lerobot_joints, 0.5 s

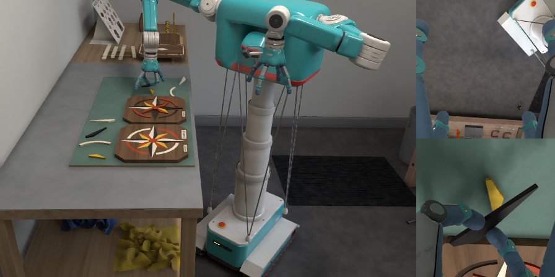R joints 31 105 -73 132 68 -47 -39, 238 -466 51, 4 -2 -100, 9 100 -1, 9, tips 0 -11 112, 86 0 116, 0 11 111, -85 0 116. L joints 79 58 -54 113 -81 103 -18, 404 207 293, 0 0 -100, 0 -100 0, 126, tips 0 73 123, 73 0 123, 0 -73 123, -73 0 123. Torso joints 539. Base. Camera 1548 732 793, -73 -47 -50, -57 82 5
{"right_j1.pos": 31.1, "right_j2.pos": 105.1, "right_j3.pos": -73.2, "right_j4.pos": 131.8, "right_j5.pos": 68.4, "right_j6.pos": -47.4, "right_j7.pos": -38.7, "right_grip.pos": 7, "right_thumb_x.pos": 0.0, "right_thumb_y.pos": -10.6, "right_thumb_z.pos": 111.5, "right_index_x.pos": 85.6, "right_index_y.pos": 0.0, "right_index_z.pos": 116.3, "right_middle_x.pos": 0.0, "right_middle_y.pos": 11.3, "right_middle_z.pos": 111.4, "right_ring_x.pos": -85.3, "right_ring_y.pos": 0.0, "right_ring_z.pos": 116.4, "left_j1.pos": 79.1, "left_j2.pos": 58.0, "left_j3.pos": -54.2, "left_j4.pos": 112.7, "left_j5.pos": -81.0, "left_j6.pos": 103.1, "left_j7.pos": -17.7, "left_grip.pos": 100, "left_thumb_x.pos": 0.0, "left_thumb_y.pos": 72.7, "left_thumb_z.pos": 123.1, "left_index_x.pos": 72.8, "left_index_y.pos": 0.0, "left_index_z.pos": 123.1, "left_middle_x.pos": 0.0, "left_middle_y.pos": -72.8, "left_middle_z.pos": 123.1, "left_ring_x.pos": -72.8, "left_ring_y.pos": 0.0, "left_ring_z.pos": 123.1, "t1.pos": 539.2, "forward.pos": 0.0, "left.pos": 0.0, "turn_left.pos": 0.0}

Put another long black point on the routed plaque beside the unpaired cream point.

{"right_j1.pos": 39.1, "right_j2.pos": 95.9, "right_j3.pos": -74.9, "right_j4.pos": 132.4, "right_j5.pos": 66.2, "right_j6.pos": -55.6, "right_j7.pos": -52.0, "right_grip.pos": 0, "right_thumb_x.pos": 0.0, "right_thumb_y.pos": -7.6, "right_thumb_z.pos": 109.4, "right_index_x.pos": 85.8, "right_index_y.pos": 0.0, "right_index_z.pos": 116.1, "right_middle_x.pos": 0.0, "right_middle_y.pos": 7.3, "right_middle_z.pos": 108.4, "right_ring_x.pos": -85.4, "right_ring_y.pos": 0.0, "right_ring_z.pos": 116.3, "left_j1.pos": 78.9, "left_j2.pos": 58.0, "left_j3.pos": -54.4, "left_j4.pos": 112.8, "left_j5.pos": -81.2, "left_j6.pos": 102.9, "left_j7.pos": -17.7, "left_grip.pos": 100, "left_thumb_x.pos": 0.0, "left_thumb_y.pos": 72.7, "left_thumb_z.pos": 123.1, "left_index_x.pos": 72.8, "left_index_y.pos": 0.0, "left_index_z.pos": 123.1, "left_middle_x.pos": 0.0, "left_middle_y.pos": -72.8, "left_middle_z.pos": 123.1, "left_ring_x.pos": -72.8, "left_ring_y.pos": 0.0, "left_ring_z.pos": 123.1, "t1.pos": 541.3, "forward.pos": 0.1, "left.pos": 0.0, "turn_left.pos": 0.0}
